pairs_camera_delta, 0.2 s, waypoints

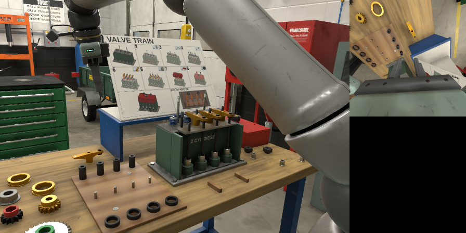R -215 -89 732, 7 90 43, -27 -40 88, 33. Base. Camera 366, 4 -97 -26

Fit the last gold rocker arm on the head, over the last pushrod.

position x=-32 y=+81 z=+46 rotation rx=-1.5 ry=-10.3 rz=-7.4 | base forward=+0 left=+0 turn_left=+0.0
